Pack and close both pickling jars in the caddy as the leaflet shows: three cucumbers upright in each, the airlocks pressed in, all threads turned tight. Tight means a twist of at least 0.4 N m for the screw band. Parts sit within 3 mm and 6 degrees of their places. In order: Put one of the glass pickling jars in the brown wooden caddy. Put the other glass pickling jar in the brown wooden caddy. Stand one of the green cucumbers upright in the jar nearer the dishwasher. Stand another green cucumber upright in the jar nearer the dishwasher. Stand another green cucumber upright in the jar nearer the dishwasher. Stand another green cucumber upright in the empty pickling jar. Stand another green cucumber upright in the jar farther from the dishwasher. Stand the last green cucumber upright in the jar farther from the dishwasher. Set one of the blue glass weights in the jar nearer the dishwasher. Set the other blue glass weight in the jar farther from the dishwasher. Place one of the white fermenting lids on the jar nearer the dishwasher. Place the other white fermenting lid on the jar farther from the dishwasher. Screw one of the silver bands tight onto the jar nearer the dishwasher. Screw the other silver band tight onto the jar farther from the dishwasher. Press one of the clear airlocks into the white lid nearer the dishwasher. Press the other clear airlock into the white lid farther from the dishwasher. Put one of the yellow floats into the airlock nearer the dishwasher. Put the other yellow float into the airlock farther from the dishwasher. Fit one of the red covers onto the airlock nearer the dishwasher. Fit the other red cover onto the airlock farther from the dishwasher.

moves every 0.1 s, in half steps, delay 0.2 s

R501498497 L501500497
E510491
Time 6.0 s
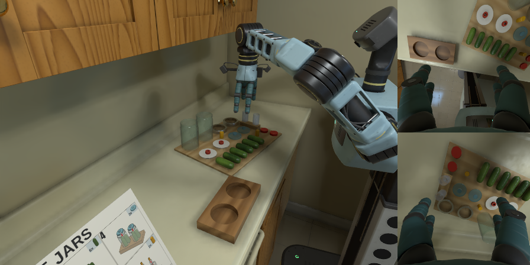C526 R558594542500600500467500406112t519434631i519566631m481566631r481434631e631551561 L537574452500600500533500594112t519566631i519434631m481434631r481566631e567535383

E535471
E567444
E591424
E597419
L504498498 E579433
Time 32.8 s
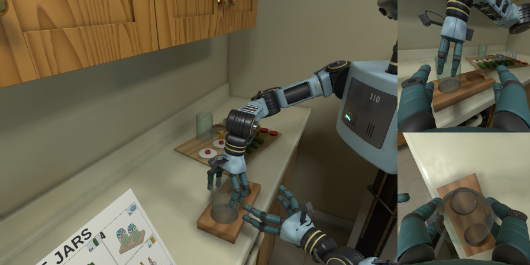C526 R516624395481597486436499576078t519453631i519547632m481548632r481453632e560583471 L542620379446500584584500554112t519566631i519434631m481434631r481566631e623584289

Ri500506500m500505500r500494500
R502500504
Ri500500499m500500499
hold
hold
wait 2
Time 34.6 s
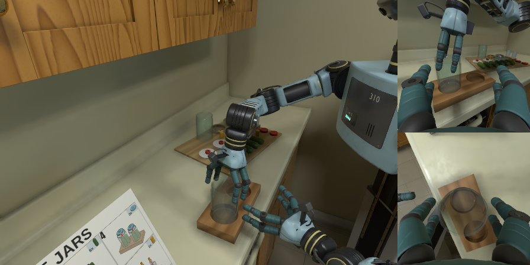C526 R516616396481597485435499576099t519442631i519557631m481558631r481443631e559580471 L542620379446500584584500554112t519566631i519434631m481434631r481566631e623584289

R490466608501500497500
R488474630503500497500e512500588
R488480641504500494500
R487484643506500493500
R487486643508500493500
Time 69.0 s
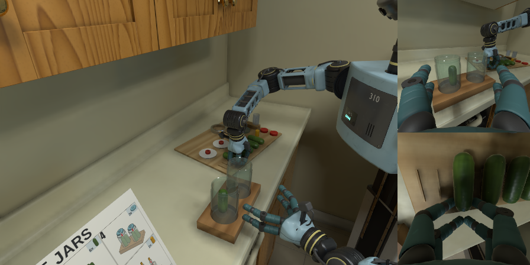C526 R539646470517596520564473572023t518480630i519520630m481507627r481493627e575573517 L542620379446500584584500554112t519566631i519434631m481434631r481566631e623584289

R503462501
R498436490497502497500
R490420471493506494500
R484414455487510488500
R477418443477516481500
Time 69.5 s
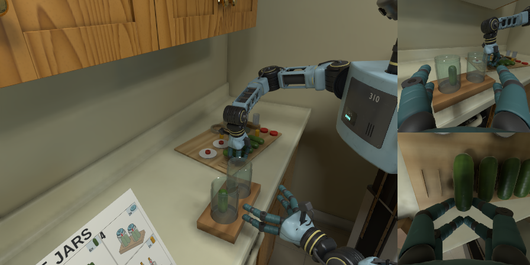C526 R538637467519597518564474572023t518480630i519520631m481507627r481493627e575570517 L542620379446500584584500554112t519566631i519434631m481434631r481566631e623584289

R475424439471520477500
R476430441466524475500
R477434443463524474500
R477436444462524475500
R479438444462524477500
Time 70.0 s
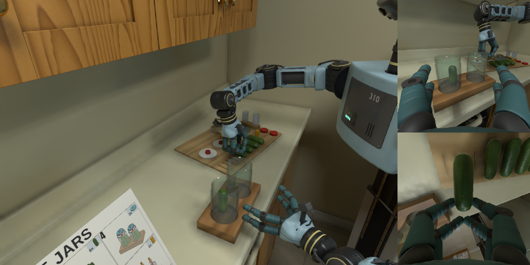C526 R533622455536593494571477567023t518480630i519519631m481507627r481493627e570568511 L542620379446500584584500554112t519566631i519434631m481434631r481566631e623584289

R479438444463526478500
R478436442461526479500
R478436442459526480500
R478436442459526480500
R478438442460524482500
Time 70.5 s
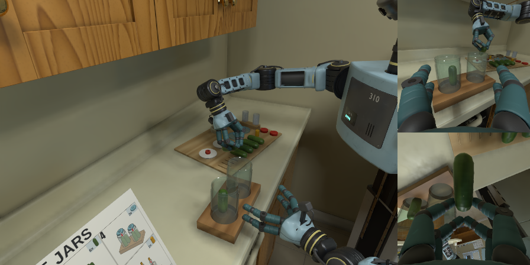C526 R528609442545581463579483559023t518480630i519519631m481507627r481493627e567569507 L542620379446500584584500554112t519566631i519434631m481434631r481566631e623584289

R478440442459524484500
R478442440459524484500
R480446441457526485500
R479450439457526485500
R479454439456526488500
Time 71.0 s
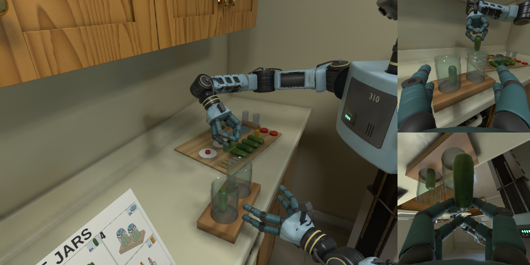C526 R524597429545561435586489549023t518480630i519519631m481507627r481493627e565571503 L542620379446500584584500554112t519566631i519434631m481434631r481566631e623584289

R479460439456526488500
R479466439457526490500
R479474437455526490500
R481480437456526492500e507540491
R481482437456526492500
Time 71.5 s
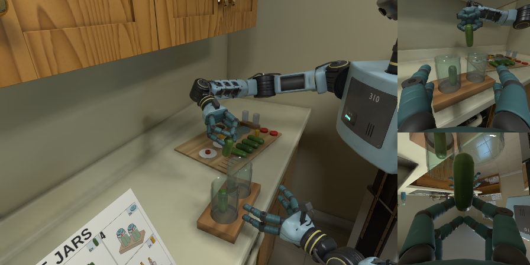C526 R519589417537538415592494538023t518480630i519519631m481507627r481493627e566577501 L542620379446500584584500554112t519566631i519434631m481434631r481566631e623584289

R479486433456526494500
R477488427455526495500
R475496422460524497500
R475504422469518498500
R479518433480512499500
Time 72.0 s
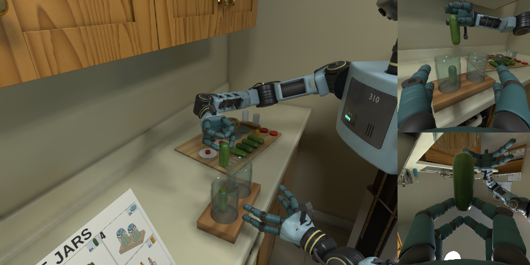C526 R514586403523509403597499523023t518480630i519519631m481507627r481493627e567586496 L542620379446500584584500554112t519566631i519434631m481434631r481566631e623584289

R489532457
R495536478
R502526495
hold
R505502502500502500500
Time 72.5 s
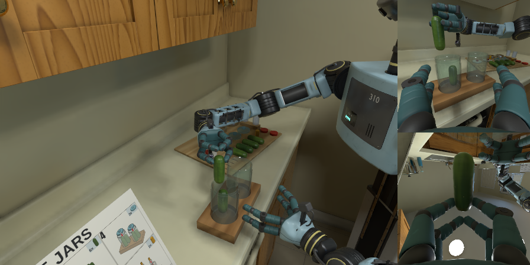C526 R510591394518500402598500518023t518480630i519519631m481507627r481493627e566591488 L542620379446500584584500554112t519566631i519434631m481434631r481566631e623584289

hold
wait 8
R502498504
hold
hold
hold
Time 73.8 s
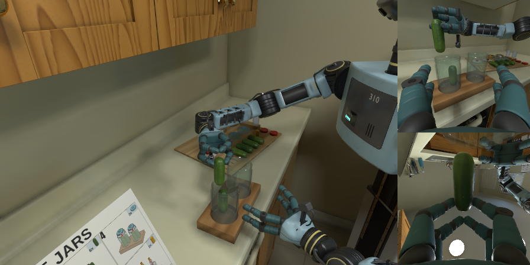C526 R511591394517500402598500517023t518480630i519519631m481507627r481493627e567591489 L542620379446500584584500554112t519566631i519434631m481434631r481566631e623584289

hold
R506512500503500501500
R509528496503500503500
R509544496
R506552500
R504556500
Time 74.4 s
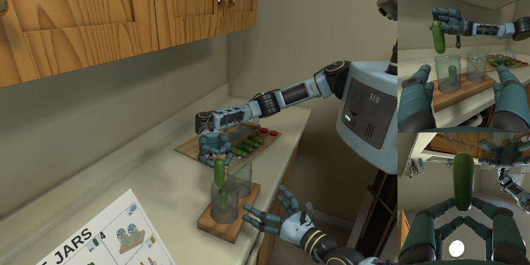C526 R511594394517501402598500517023t518480630i519519631m481507627r481493627e567592488 L542620379446500584584500554112t519566631i519434631m481434631r481566631e623584289

R503556503
R503552501
R503544503
R503534501502500499500
R503524503
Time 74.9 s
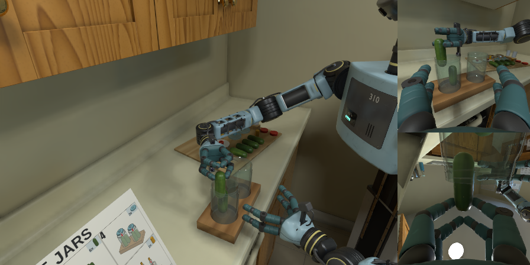C526 R511605394517502402598501517023t518480630i519519631m481507627r481493627e568596485 L542620379446500584584500554112t519566631i519434631m481434631r481566631e623584289

R503514503
hold
hold
hold
hold
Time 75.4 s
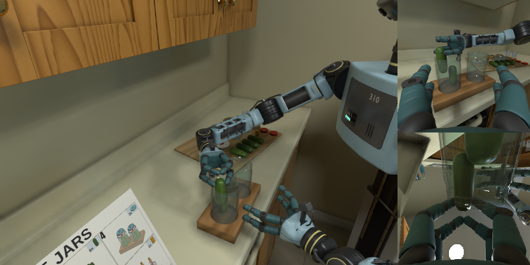C526 R511609394517502402598500517023t518480630i519519631m481507627r481493627e569597484 L542620379446500584584500554112t519566631i519434631m481434631r481566631e623584289

Rt500505499i500491498m500499500r500501500
Rt500499500i500499500m500499500r500499500
Rt500498500i500502500m500502500r500498500
Rt500496500i500504500m500504500r500496500
Rt500490500i500510499m500516502r500485502
Rt500479501i500521500m500525505r500471504
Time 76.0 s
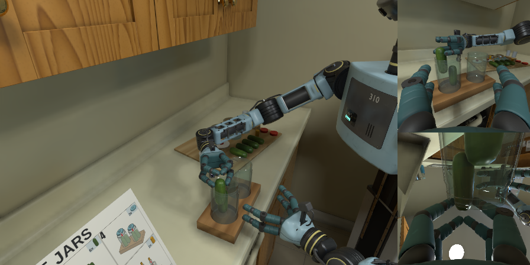C526 R511609394517502402598500517028t518477630i519522631m481508627r481491627e569596484 L542620379446500584584500554112t519566631i519434631m481434631r481566631e623584289

Rt500471501i500530500m500535505r500465505
Rt500467500i500532500m500545502r500456502
Ri500522500
Ri500512500
Rt500496499i500509499m500509498r500491498
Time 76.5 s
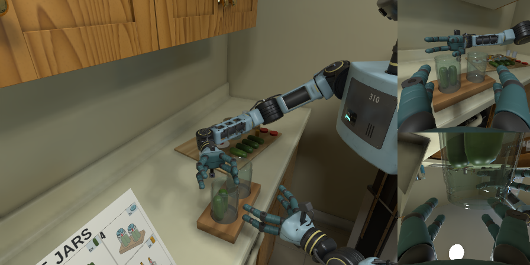C526 R511609394517502402598500517103t518438632i519557632m481557633r481443633e569596484 L542620379446500584584500554112t519566631i519434631m481434631r481566631e623584289

Rm500504499r500496499
Rt500499500
R504482505
R505466511t500505500i500495500m500495500r500505500
R512458530504496500500t500512500i500488500m500488500r500512500
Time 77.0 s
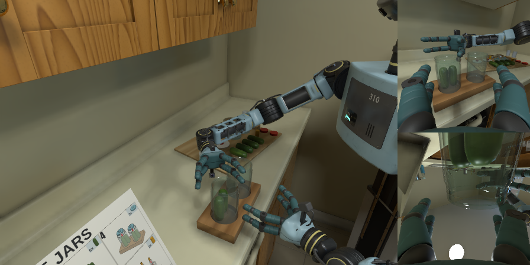C526 R511608394517502402598500517112t518434631i519566631m481566631r481434631e569596485 L542620379446500584584500554112t519566631i519434631m481434631r481566631e623584289

R520462548509492501500t500512500i500488500m500488500r500512500
R525474566518488501500t500511500i500489500m500489500r500511500
R528484573525484503500t500512500i500489500m500489500r500511500
R529492577534480503500t500512500i500489500m500489500r500512500
R531498576538478504500t500511500i500489500m500489500r500511500
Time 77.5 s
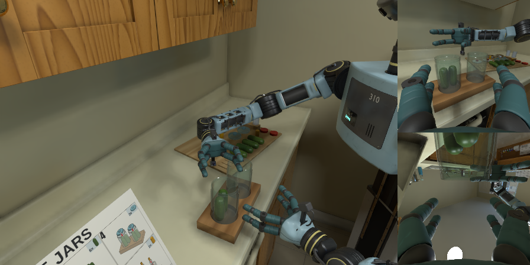C526 R515603404523513404597499523080t518453631i519549631m481549631r481451631e569592494 L542620379446500584584500554112t519566631i519434631m481434631r481566631e623584289

R531500576541476505500t500511500i500489500m500489500r500511500
R529504577542474507500t500512500i500489500m500489500r500512500
R528506575542474509500t500512500i500489500m500489500r500512500
R528508575542474509500t500505500i500489500m500489500r500511500
R530510574543474510500t500504500i500495500m500495500r500505500
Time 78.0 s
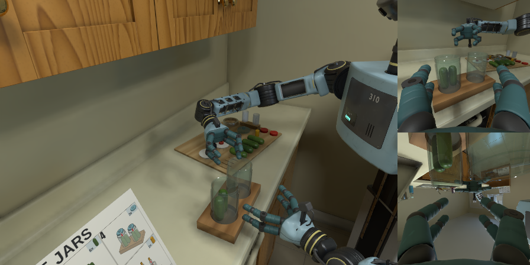C526 R521604419536539416593494537046t518471631i519533631m481533631r481468631e568583502 L542620379446500584584500554112t519566631i519434631m481434631r481566631e623584289

R530512574541474511500t500501500r500501500
R530514574542474513500t500506499i500495499m500494499r500506499
R530516572542474513500t500501500i500497500m500497500r500502500
R530516572543474515500i500498500
R531518570541474516500r500499500
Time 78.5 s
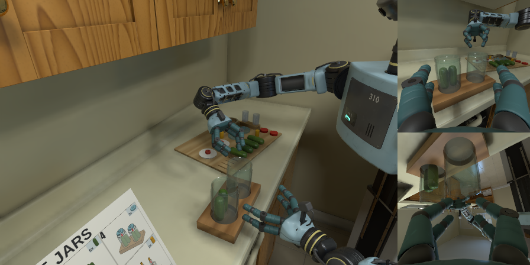C526 R527607434545564437586489550036t518475631i519527631m481526631r481474631e569576507 L542620379446500584584500554112t519566631i519434631m481434631r481566631e623584289

R531520570541474516500
R531522570539474516500
R531524570540474518500
R531526570540474518500
R532526567539474521500
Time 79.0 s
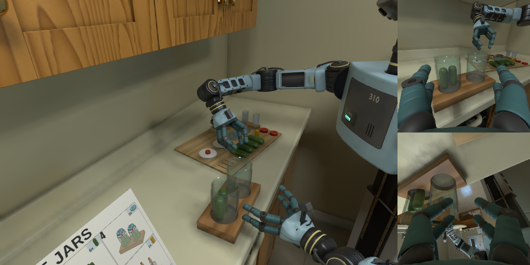C526 R532612447545581462579484559037t518474631i519527631m481526631r481473631e571571512 L542620379446500584584500554112t519566631i519434631m481434631r481566631e623584289

R531528565537476522500
R531530565537476522500
R531532565537476522500e522482528
R530536563536476524500
R531540561534476525500
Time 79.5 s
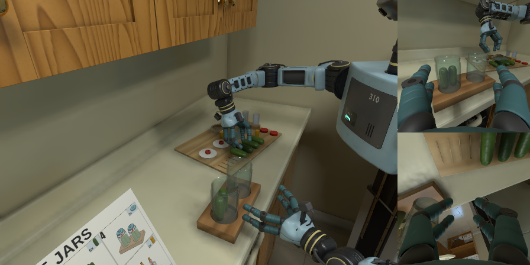C526 R538618461536593492571479567037t518474631i519527631m481526631r481473631e575568517 L542620379446500584584500554112t519566631i519434631m481434631r481566631e623584289

R530544557531478522500
R529548555527480519500
R526552548521486515500
R525554540515490511500
R520552528
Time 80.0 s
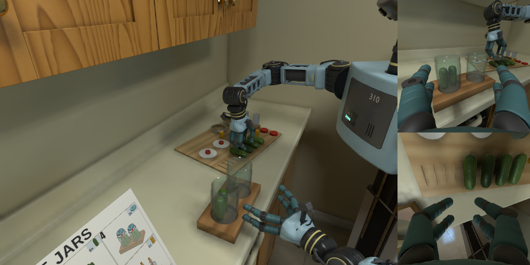C526 R543629474520597517564474572037t518474631i519527631m481526631r481473631e581567523 L542620379446500584584500554112t519566631i519434631m481434631r481566631e623584289

R515546520503496503500
R509532511
R507518506
hold
hold
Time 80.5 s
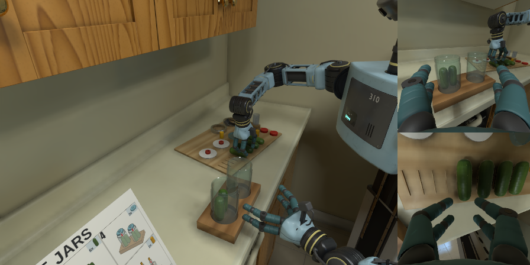C526 R545636477518596520563474573037t518474631i519527631m481526631r481473631e583569525 L542620379446500584584500554112t519566631i519434631m481434631r481566631e623584289

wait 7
R500500500
hold
hold
R502500499
hold
hold
R506516504
R510532509
R513544512
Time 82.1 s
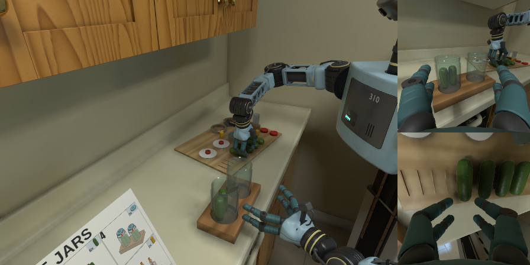C526 R545636477517596520563474573037t518474631i519527631m481526631r481473631e583570525 L542620379446500584584500554112t519566631i519434631m481434631r481566631e623584289

R513546512
R511538511
R507530508
hold
hold
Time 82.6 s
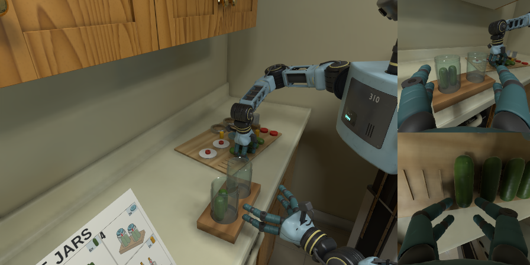C526 R547645479518596520563473573037t518474631i519527631m481526631r481473631e585572525 L542620379446500584584500554112t519566631i519434631m481434631r481566631e623584289

hold
Rt500507500i500494500m500494500r500506500
Rt500511500i500489500r500511500
Rt500506500i500494500m500494500
Rt500501500i500499500m500494500r500505500
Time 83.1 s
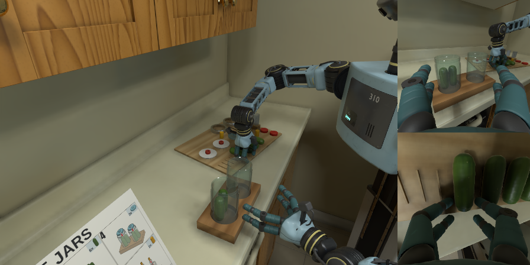C526 R547646480517596520563474573027t518479632i519523631m481522632r481478631e585572525 L542620379446500584584500554112t519566631i519434631m481434631r481566631e623584289

Rt500504499i500494498m500496499r500502499
Rt500509497i500488496m500491497r500507497
Rt500513496i500482494m500487495r500513495
Rt500513495i500481493m500487494r500513494
Ri500481493m500492496r500509496
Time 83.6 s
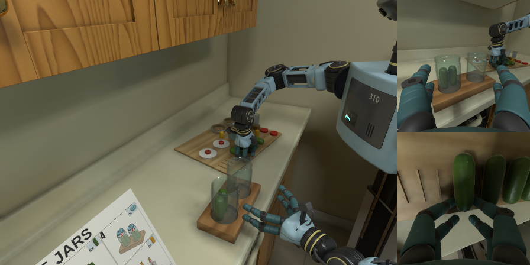C526 R547646480517596520563474573025t518481631i519522631m481514630r481486630e585572525 L542620379446500584584500554112t519566631i519434631m481434631r481566631e623584289

Rt500511496r500504498
Rm500497499r500503499
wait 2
R503476501
R501452497
R497430482499502498500
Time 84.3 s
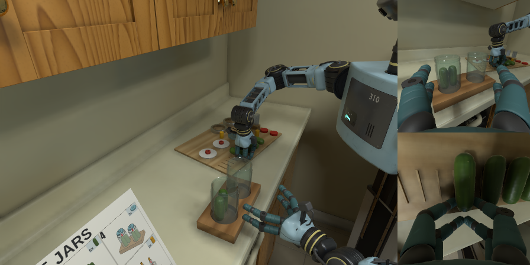C526 R547646480517596520563474573023t518482631i519522631m481507627r481494627e585572526 L542620379446500584584500554112t519566631i519434631m481434631r481566631e623584289

R490420465493504494500
R482418445486510486500
R475418433476514479500
R475424428470518473500
R476430430465520473500
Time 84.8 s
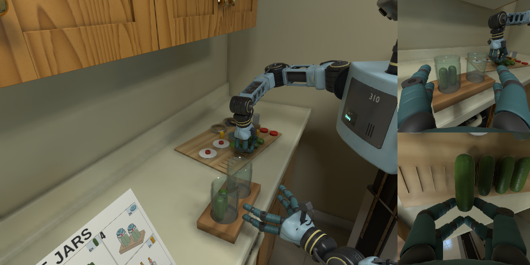C526 R545632474522596515564474572023t518482631i519522631m481507627r481494627e581569523 L542620379446500584584500554112t519566631i519434631m481434631r481566631e623584289

R477434434463520474500
R478436436463522474500
R477436434462520475500
R476436432462520475500e472498468
R476436432460520477500e475498471
